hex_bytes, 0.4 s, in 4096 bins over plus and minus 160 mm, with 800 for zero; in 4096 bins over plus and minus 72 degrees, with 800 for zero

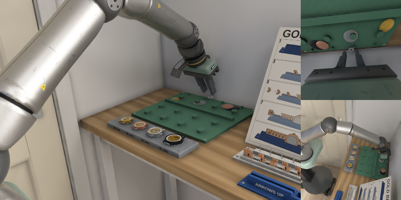R 160 367 1026, 32 90 30, -67 0 74, 27. Camera 404, -3 35 94, 100 9 0

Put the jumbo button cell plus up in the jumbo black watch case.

7E78198938057C67FEC12
